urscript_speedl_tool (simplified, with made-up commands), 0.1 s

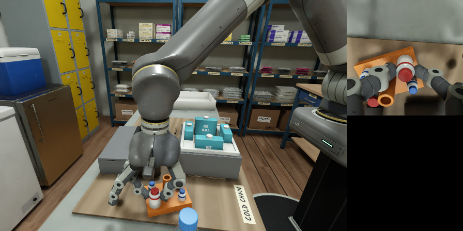R -38 351 329, -2 100 -2, -100 -2 8, 23, tips 0 -24 175, 30 95 176, 0 22 177, -30 95 176. Base. Camera 418, 1 39 92, 100 -2 0

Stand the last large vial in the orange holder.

speedl(in_tool([0.005, -0.005, 0.047, 0.00, 0.00, 0.00]), a=5)
rq_move(217)
set_thumb([0.000, -0.031, 0.010])
set_index([0.000, 0.016, 0.001])
set_middle([0.000, 0.051, 0.010])
set_ring([0.000, 0.000, 0.000])
set_base([0.000, 0.000, 0.00])
